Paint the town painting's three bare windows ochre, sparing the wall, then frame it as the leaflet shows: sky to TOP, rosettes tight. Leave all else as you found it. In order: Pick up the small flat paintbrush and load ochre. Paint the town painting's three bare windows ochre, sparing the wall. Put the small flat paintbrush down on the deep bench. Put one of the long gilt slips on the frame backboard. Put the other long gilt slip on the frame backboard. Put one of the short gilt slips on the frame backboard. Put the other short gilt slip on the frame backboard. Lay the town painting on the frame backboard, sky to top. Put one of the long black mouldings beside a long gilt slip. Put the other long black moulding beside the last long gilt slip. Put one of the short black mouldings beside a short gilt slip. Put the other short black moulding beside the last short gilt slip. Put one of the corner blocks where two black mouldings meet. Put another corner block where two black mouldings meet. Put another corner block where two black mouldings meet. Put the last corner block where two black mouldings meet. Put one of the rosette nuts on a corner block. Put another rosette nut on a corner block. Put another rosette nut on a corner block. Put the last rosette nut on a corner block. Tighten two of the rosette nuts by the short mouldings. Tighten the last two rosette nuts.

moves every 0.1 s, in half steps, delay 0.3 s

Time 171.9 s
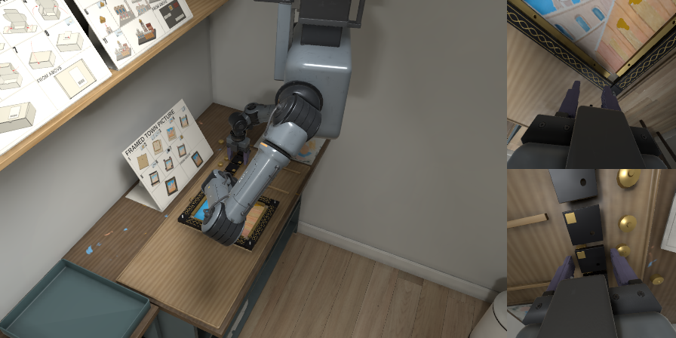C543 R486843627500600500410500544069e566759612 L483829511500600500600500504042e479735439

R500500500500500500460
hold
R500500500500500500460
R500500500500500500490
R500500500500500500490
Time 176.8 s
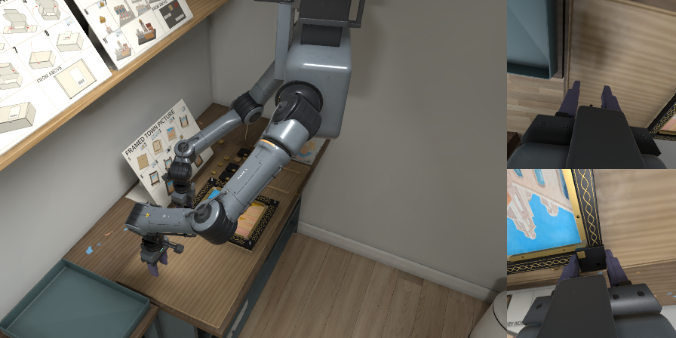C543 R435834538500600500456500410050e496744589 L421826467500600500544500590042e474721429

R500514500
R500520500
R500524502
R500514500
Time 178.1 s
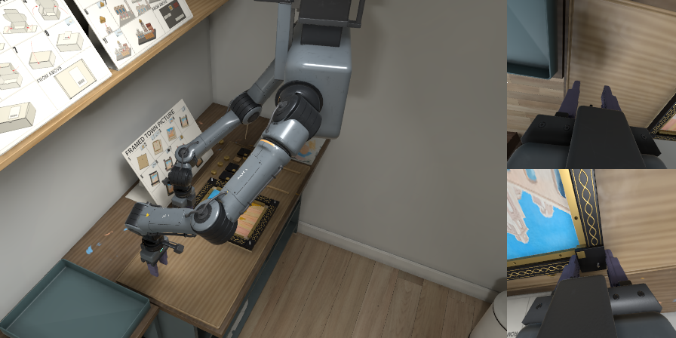C543 R435840539500600500456500410058e494743586 L421826467500600500544500590042e474721429

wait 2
R500472500
R504448506500502498507
R517456529500512498500
R530476551500524500500
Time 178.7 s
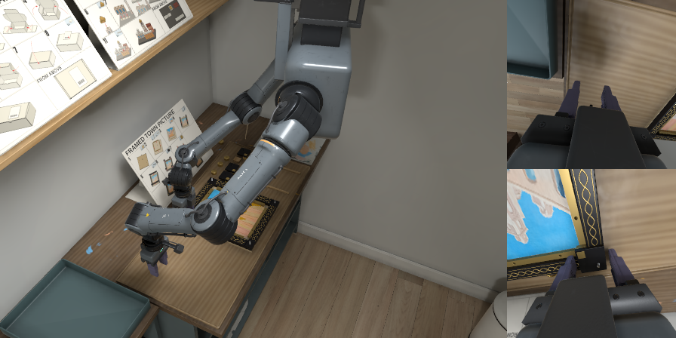C543 R435840539500600500456500410063e494743586 L421826467500600500544500590042e474721429

R541492570500530500500e570548547
R545500578500534498500
R549504580500536498500
R547504580500536500500
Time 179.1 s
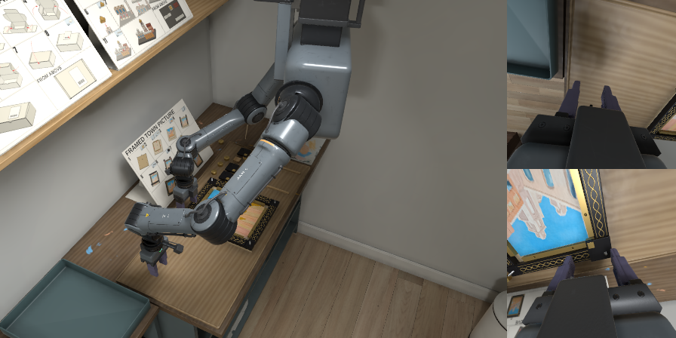C543 R439831546500600500446500416070e505752597 L421826467500600500544500590042e474721429

R547504580502536500500
R547504582502536498500
R547504580500536498500
R547504580500536500500
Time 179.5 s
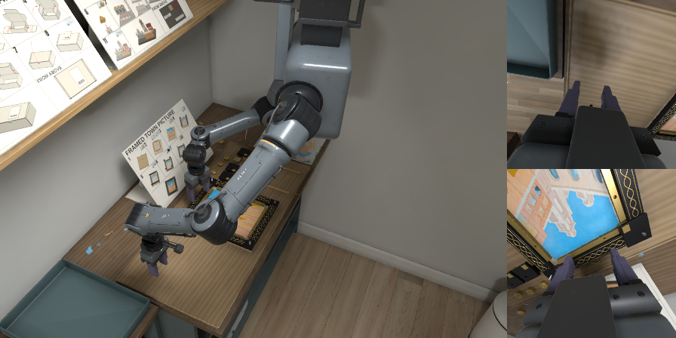C543 R448831562500600499427499431070e518757604 L421826467500600500544500590042e474721429

R547504580500534500500
R547502578500534500500
R545502578502536500500
R545502578502536500500
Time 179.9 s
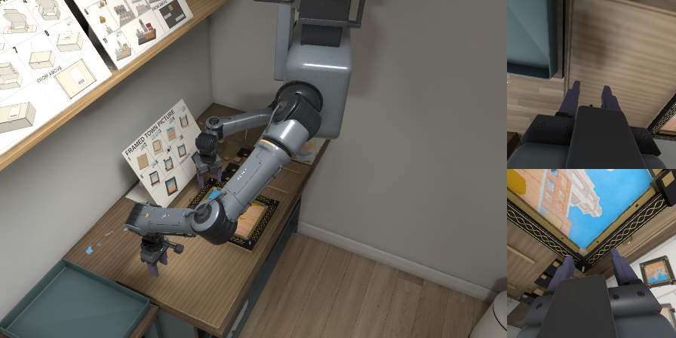C543 R458832580500600500411500454070e534761609 L421826467500600500544500590042e474721429

R545502578500534500500
R547502580500534500500
R547502580500536498500e549496488
R545502578500536498500e541496484
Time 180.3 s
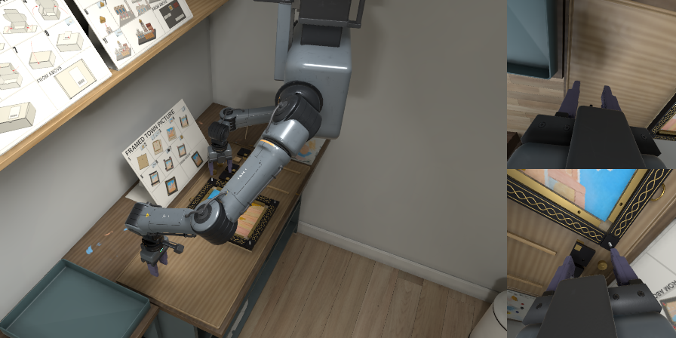C543 R468832598500600500402500480070e549761612 L421826467500600500544500590042e474721429

R545504576500534500500e535496487
R545502580502534500500
R545502580502536500500
R543502576500534500500
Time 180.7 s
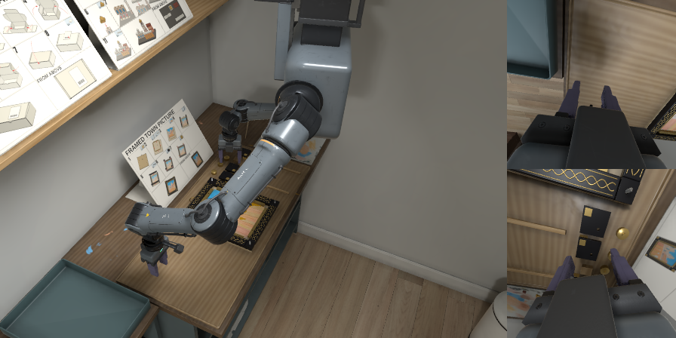C543 R478832615500600499400500507070e559761609 L421826467500600500544500590042e474721429

R540502566500528500500
R530500551500524500500
R517500529
hold
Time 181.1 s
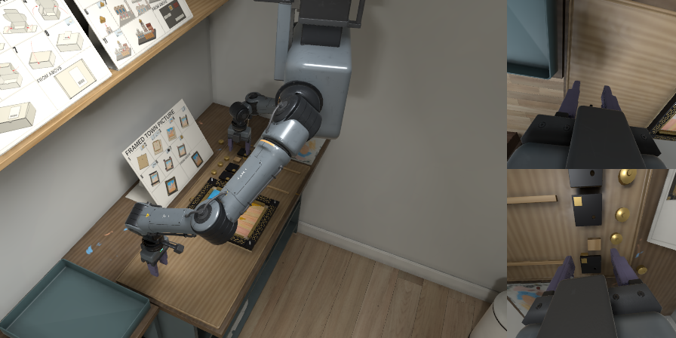C543 R488833633500600499406500534070e564760607 L421826467500600500544500590042e474721429

R500500500502500498500
hold
R500500500500500500500
hold
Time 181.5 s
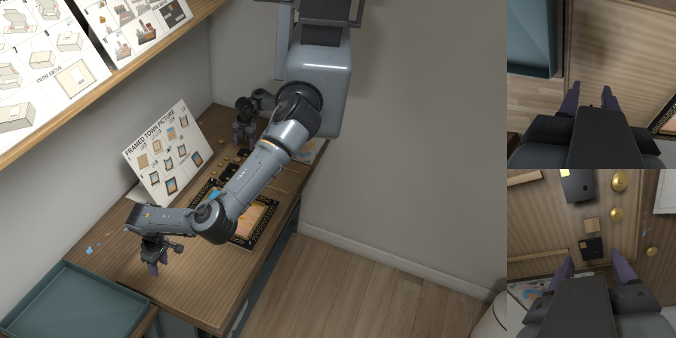C543 R493833640500600499410500544070e565760606 L421826467500600500544500590042e474721429

R498502500
R498516500
R500530500
R502534500
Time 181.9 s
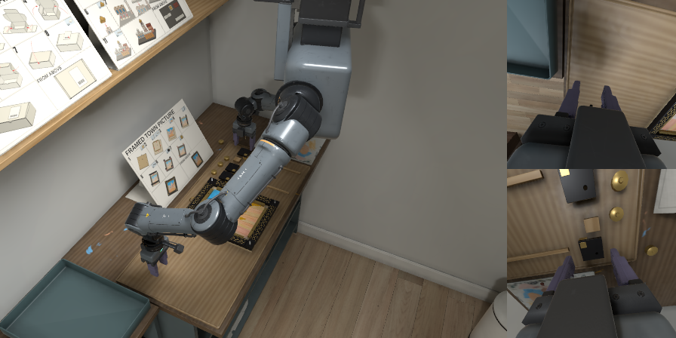C543 R493833640500600500410500544070e565760606 L421826467500600500544500590042e474721429

R500530500
R500526498
R500520500
R500512500
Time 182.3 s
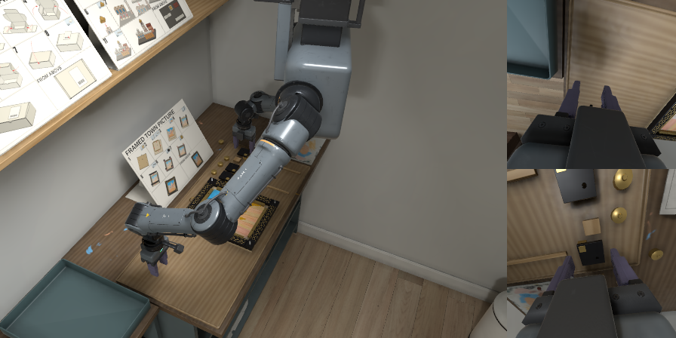C543 R492839640500600500410500544070e567759612 L421826467500600500544500590042e474721429

hold
hold
R500500500500500500460
R500500500500500500460
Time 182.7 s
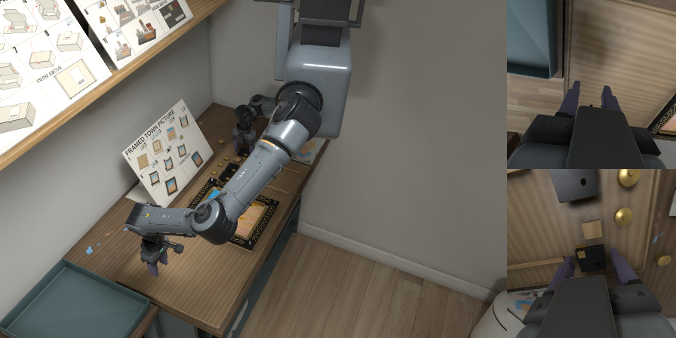C543 R492843640500600500410500544070e568758616 L421826467500600500544500590042e474721429

R500500500500500500460
hold
R500500500500500500460
R500500500500500500460
R500500500500500500490
R500500500500500500490
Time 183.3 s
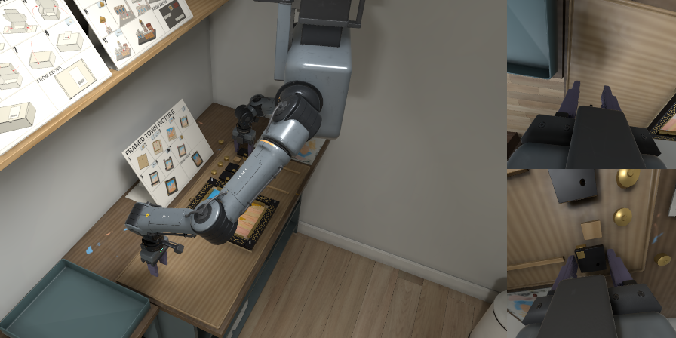C543 R492843640500600500410500544051e568758616 L421826467500600500544500590042e474721429

R500500500500500500490
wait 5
R500470500
R500440498500502500500
R502432488500504500500
R507438476500508500500
R513460462500520498500
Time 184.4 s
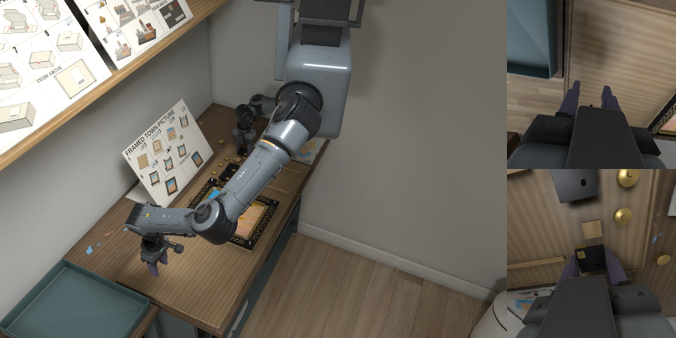C543 R492840640500600500410500544050e568758614 L421826467500600500544500590042e474721429

R518482451500530498500
R522494441500534498500
R525498435500536500500
R521500433500536500500
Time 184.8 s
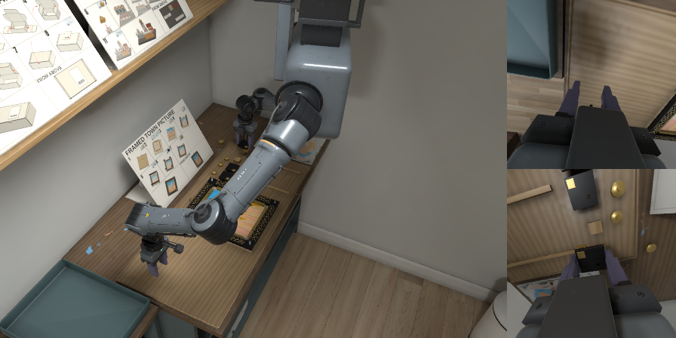C543 R494828635499600500414500551050e564760596 L421826466500600500544500590042e474721429

R521500435500536500500
R521500435500536502500
R525500433500536502500
R525500433498536500500
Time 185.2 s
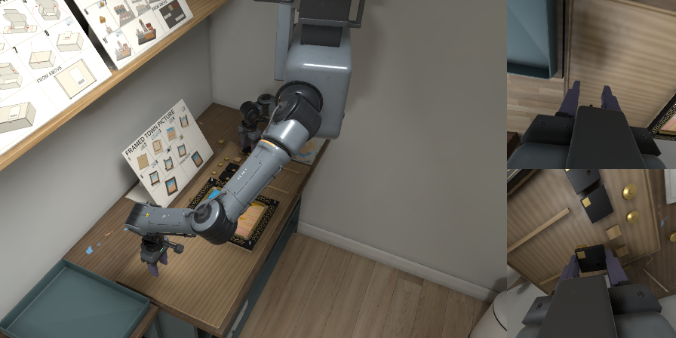C543 R499827621500600500431500572050e577756594 L421826467500600500544500590042e474721429

R521500431498536500500
R521500431500536502500
R523500435500536500500
R523500435498536500500
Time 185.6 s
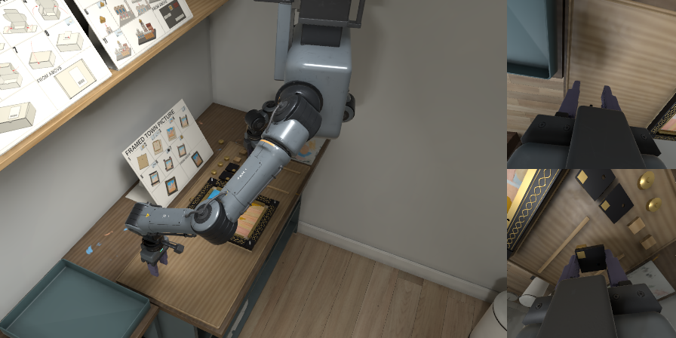C543 R504827607500600500454500589050e589751602 L421826467500600500544500590042e474721429

R521500429498536502500
R523500433500536500500
R523500435500536500500
R523500431498536500500
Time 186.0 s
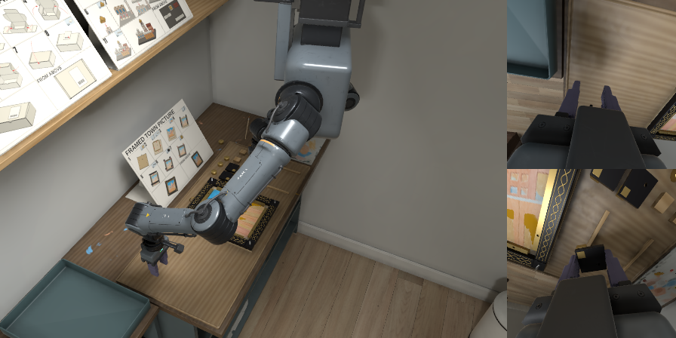C543 R509827591500600500481500598050e592747617 L421826467500600500545500590042e474721429

R523500433498534500500
R523500431500536500500
R523500433500536500500
R522504437498534498500
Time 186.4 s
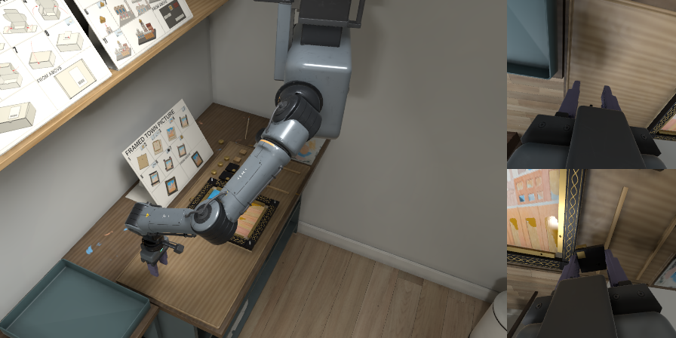C543 R515827575499600500513500599050e580749632 L421826467500600500544500590042e474721429

R522510443498532498500
R513528462500518500500
R505542484
R502528496
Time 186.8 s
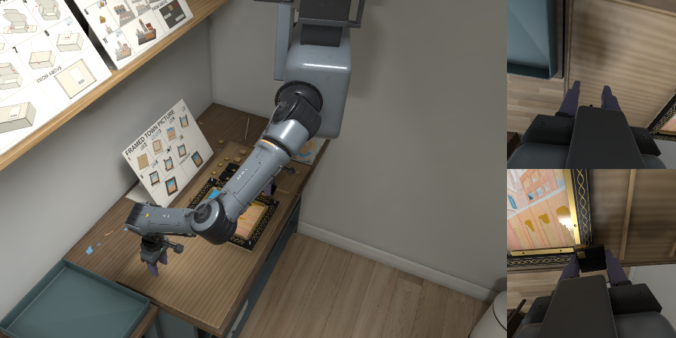C543 R520828560500600500539500592050e568753632 L421826467500600500545500590042e474721429

R502508498498500500500
hold
hold
R500504500
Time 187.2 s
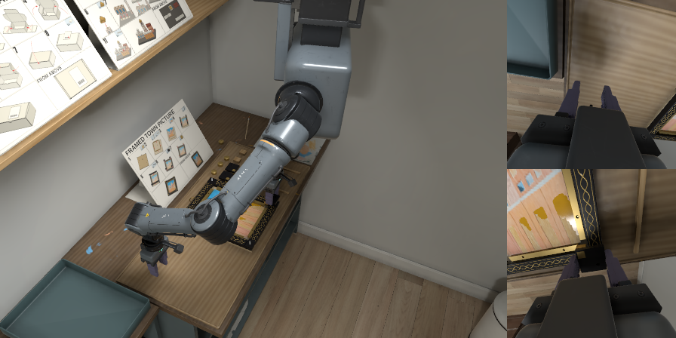C543 R521834557500600500544500590050e568754629 L421826466500600500544500590042e474721429

R500510502502500500500
R500514500
R500514500
R500514500
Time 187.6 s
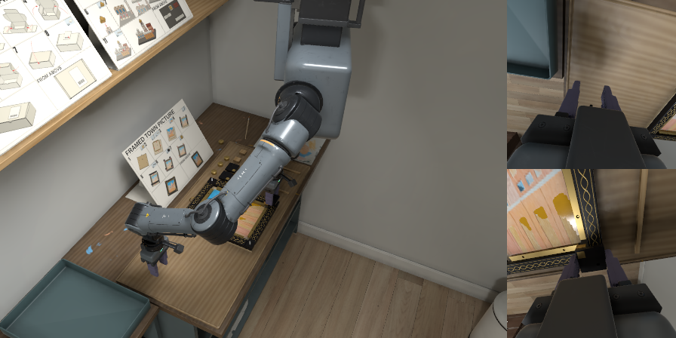C543 R521835557500600500544500590050e568754629 L421826467500600500544500590042e474721429

R500514500
R500514500
R500512500
R500508500
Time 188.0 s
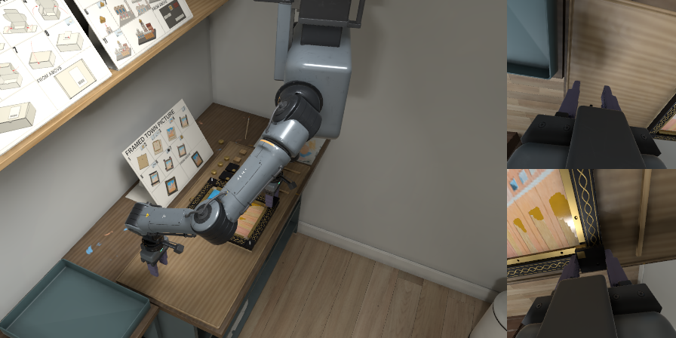C543 R521838557500600501544500590050e569755627 L421826467500600500544500590042e474721429

hold
hold
R500500500500500500513
hold
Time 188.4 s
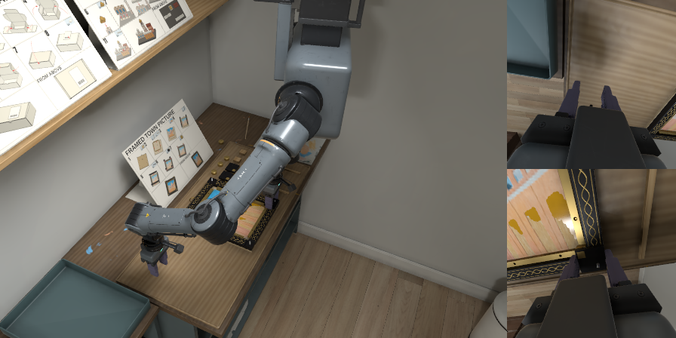C543 R521840557500600501544500590050e570755626 L421826467500600500544500590042e474721429

hold
hold
hold
hold
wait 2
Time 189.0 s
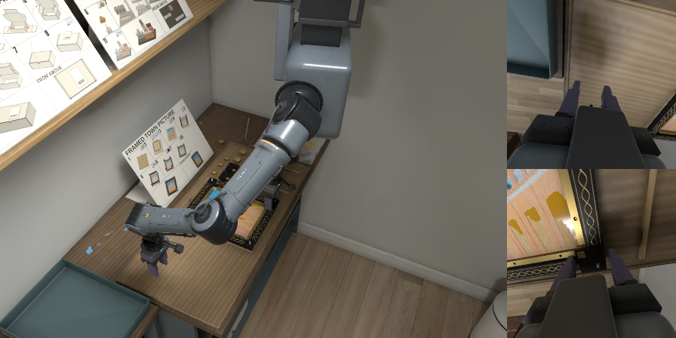C543 R521840557500600500544500590063e570755626 L421826467500600500544500590042e474721429

R500474500
R498452504500502500507
R489458516500512500500
R481474527500522500500
R475488535500528500500
R470498539500532500500
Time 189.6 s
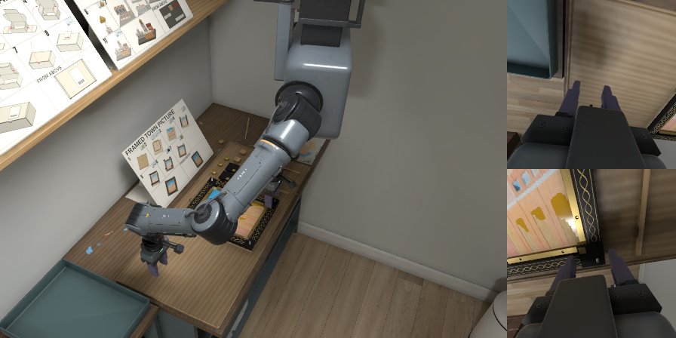C543 R521835557500600500545500589063e569754629 L421826467500600500544500590042e474721429

R468500541500536500500
R466502543500536500500
R466502545500534500500
R468502545502534500500
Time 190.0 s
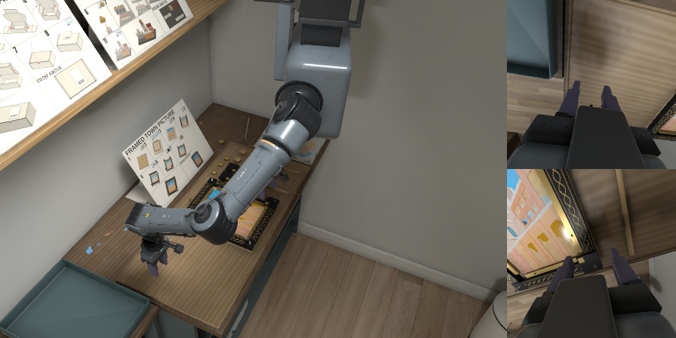C543 R516831565500600500562500578070e575753627 L421826467500600500544500590042e474721429

R468502545502536500500
R466502545500536500500
R468502543500534500500
R468502543502534502500
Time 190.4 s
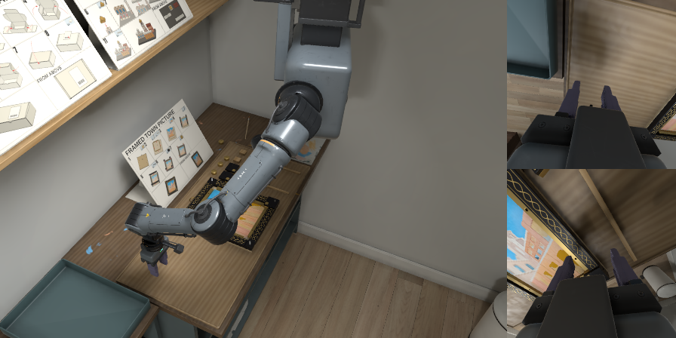C543 R507832576500600500583500556070e582752617 L421826467500600500544500590042e474721429

R466502545502534502500
R466502545500534500500
R468502543500534500500
R468502543502534500500
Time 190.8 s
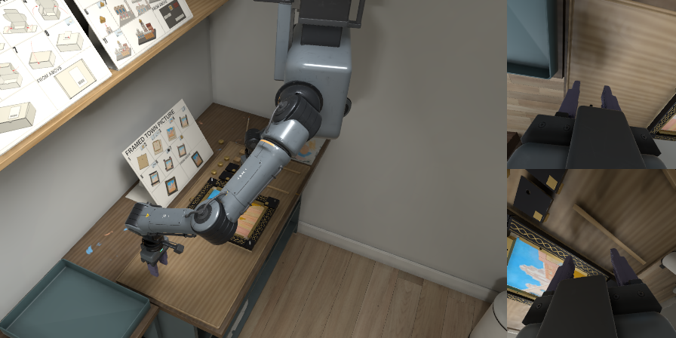C543 R501832584500600500594500534070e583753609 L421826466500600500544500590042e474721429

R468500545502536500500
R468500545500534500500
R468502545500534500500
R468502543500536500500
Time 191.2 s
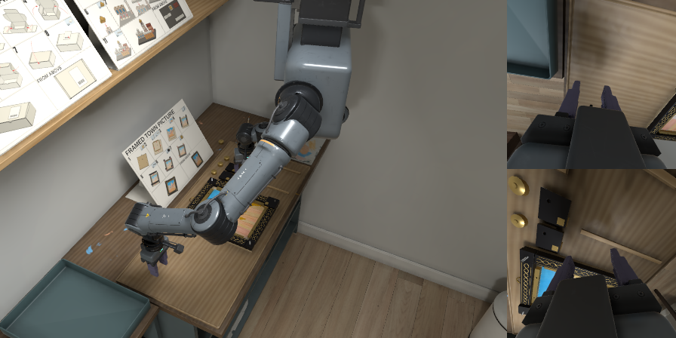C543 R493832595500600500600500505070e578756599 L421826467500600500544500590042e474721429

R468502543502534500500
R468502543502534500500
R470502543500532500500
R475500535500528500500
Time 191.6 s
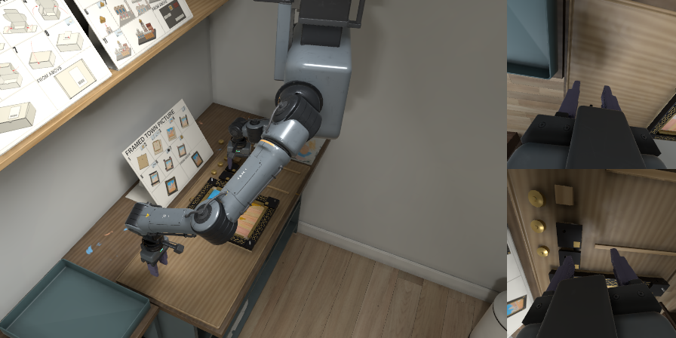C543 R487833604500600500598500481070e572758595 L421826467500600500544500590042e474721429

R485500519500516500500
hold
hold
hold
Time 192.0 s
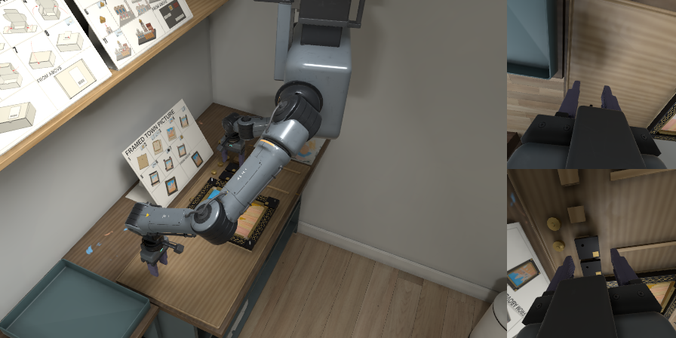C543 R480833612500600500591500458070e564760593 L421826467500600500544500590042e474721429

R500516502
R500532502
R500534498
R500530500
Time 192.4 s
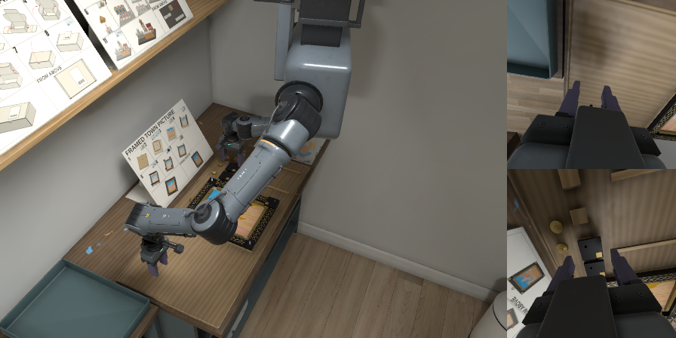C543 R479833613500600500590499456070e563760593 L421826467500600500544500590042e474721429

R500526502
R500522500
R500512498
hold
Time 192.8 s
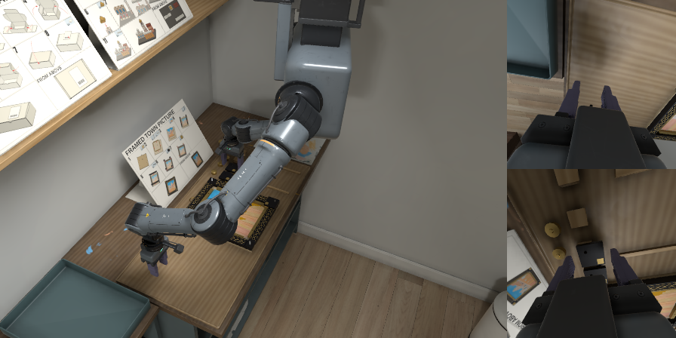C543 R479840613501600500590499456070e560760589 L421826467500600500544500590042e474721429

hold
R500500500502500500460
R500500500502500500460
R502500500500500500460
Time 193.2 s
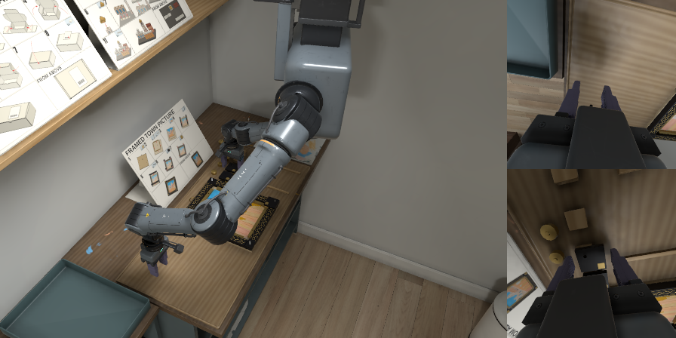C543 R479843613500600500590499456070e559760587 L421826467500600500544500590042e474721429

hold
R500500500500500500460
R500500500500500500490
R500500500500500500490
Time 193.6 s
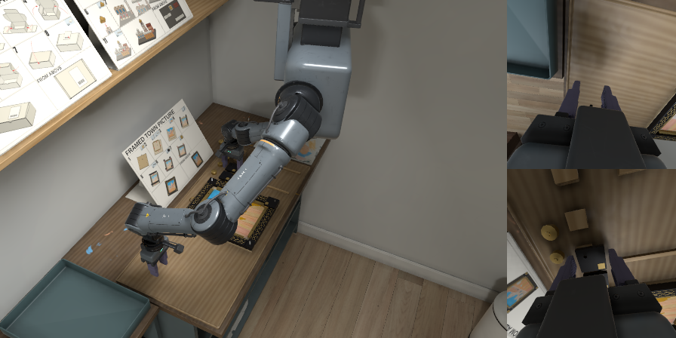C543 R480843613500600501590500456055e559760588 L421826467500600500544500590042e474721429

R500500500500500500490
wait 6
R500500502
hold
hold
hold
R500468500
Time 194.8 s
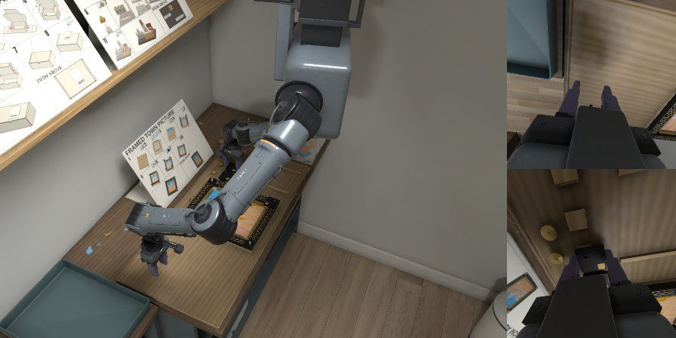C543 R480843614500600501590500456050e559760588 L421826467500600500544500590042e474721429

R498438498
R485428481
R466432459
R446458436
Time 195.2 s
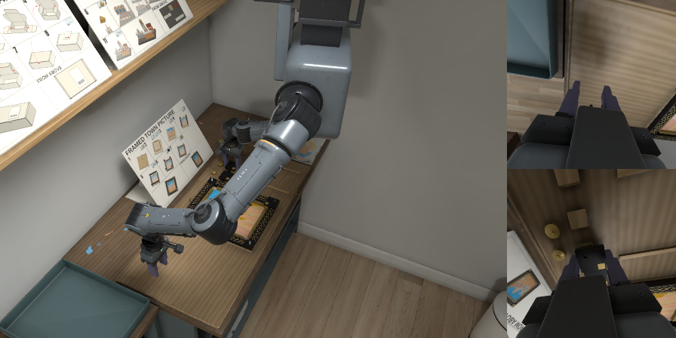C543 R479838613500600501590500456050e561760589 L421826466500600500544500590042e474721429

R435486421
R429500413
R433506419
R456526446
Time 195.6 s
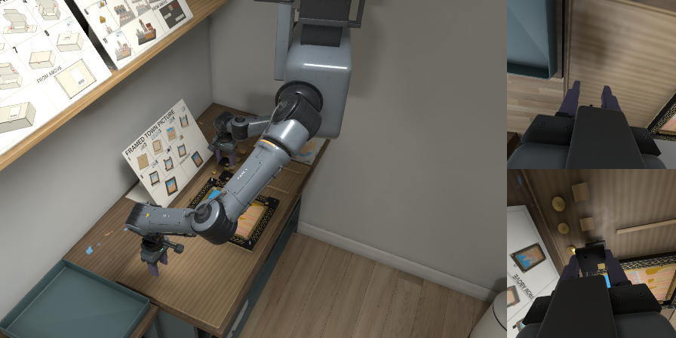C543 R471827603500600501590500456050e559761601 L421826467500600500545500590042e474721429

R481544473e483498461
R496534490
hold
hold
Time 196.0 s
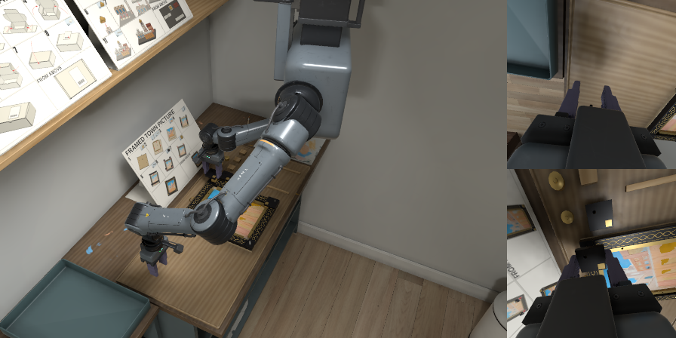C543 R459832588501600501590499456050e544762596 L421826466500600500544500590042e474721429

hold
R500506502
R500512502
R500512502
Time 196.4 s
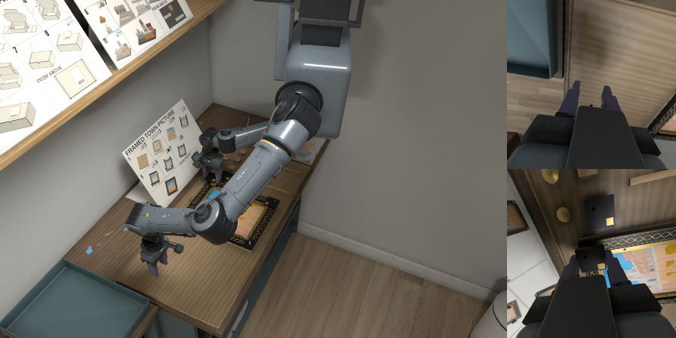C543 R459834588500600500590500456050e544762595 L421826467500600500544500590042e474721429

R500514500
R500514500
R502520500
R502526500
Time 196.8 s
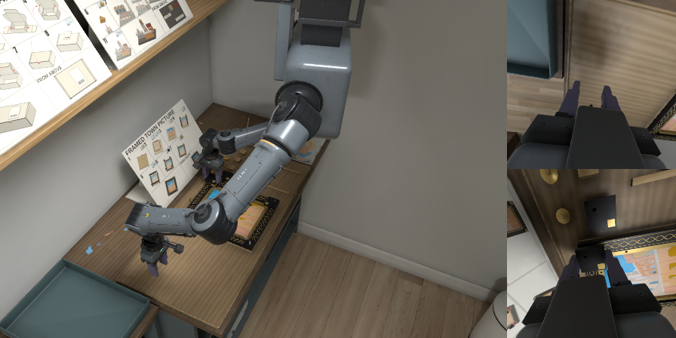C543 R459836588500600501590500456050e544762593 L421826467500600500544500590042e474721429

R502528500
R500512500
hold
R498500500500500502500
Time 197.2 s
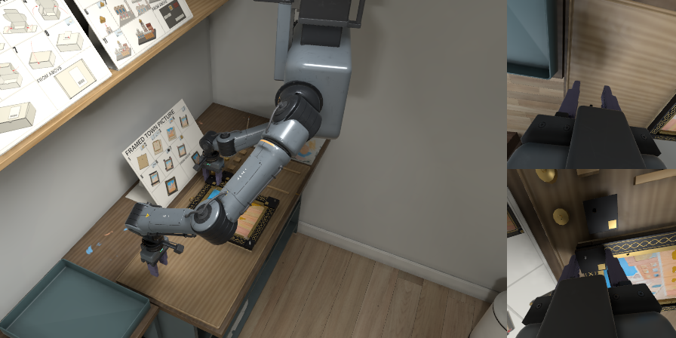C543 R459840588501600500590500456050e543762591 L421826466500600500544500590042e474721429

hold
hold
R500500500500500500513
hold
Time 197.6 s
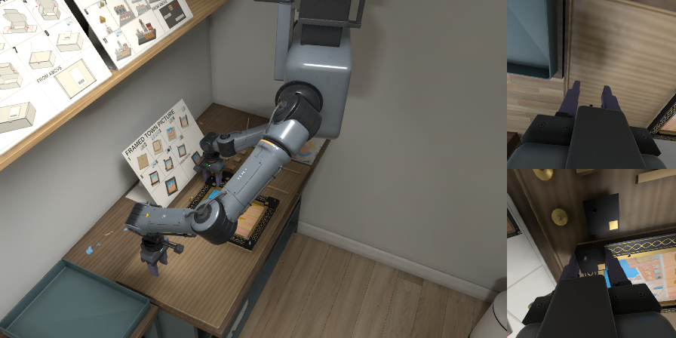C543 R459840588500600500590500456050e544761591 L421826467500600500544500590042e474721429

hold
hold
hold
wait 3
R502470502
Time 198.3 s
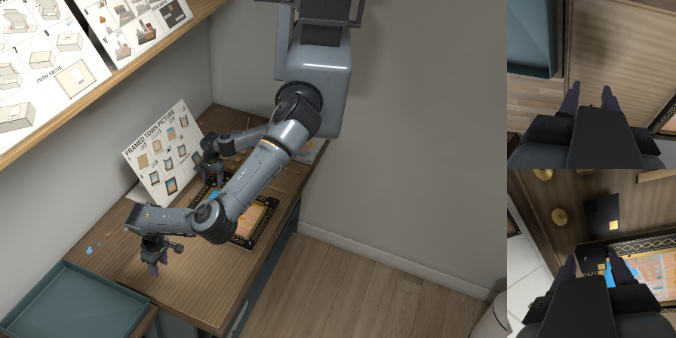C543 R459840588500600500590500456063e544761591 L421826467500600500544500590042e474721429

R508446508500500500507
R535462531
R564488553
R568502553
R550506542
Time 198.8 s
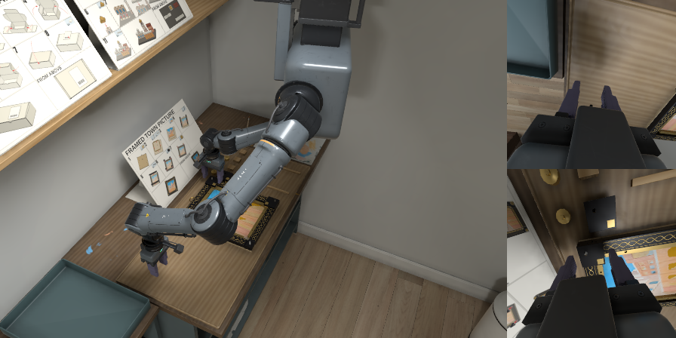C543 R459834589499600500590501456063e545762594 L421826466500600500544500590042e474721429

R525504523
hold
hold
hold
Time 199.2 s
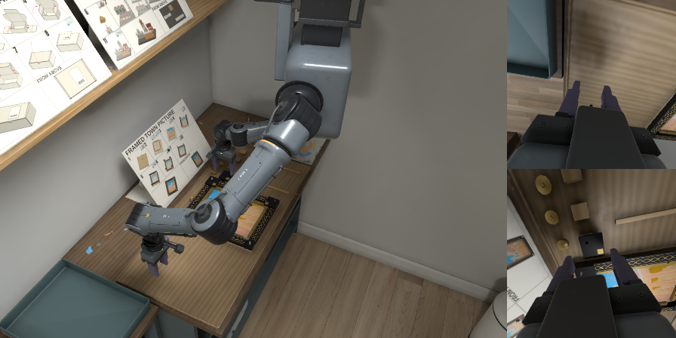C543 R472833599500600500590500456070e558761596 L421826467500600500545500590042e474721429

hold
hold
R500516500
R500532500
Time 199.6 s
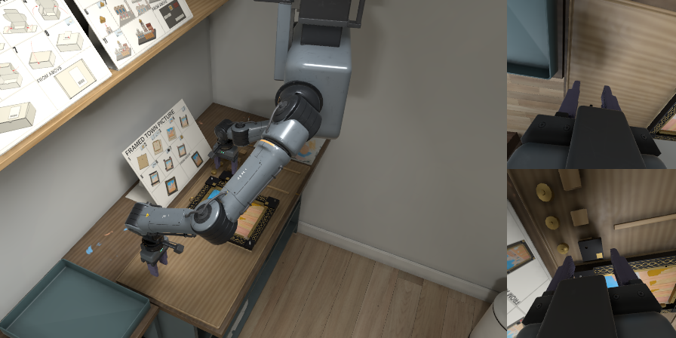C543 R473833600500600500590500456070e559761596 L421826467500600500544500590042e474721429

R500534498
R498530500
R498526500
R500522500
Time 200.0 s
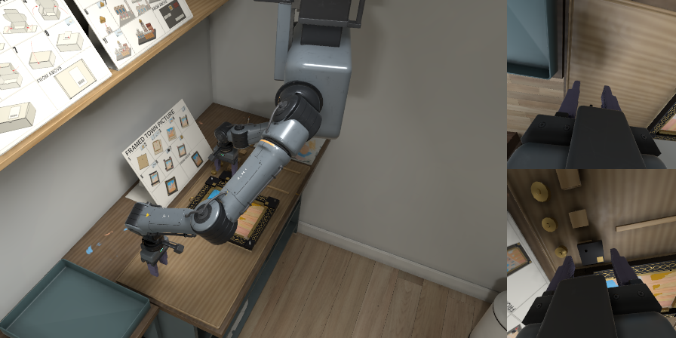C543 R473839600500600500590500456070e558761592 L421826466500600500544500590042e474721429

hold
R500502500
hold
R500500500500500500460
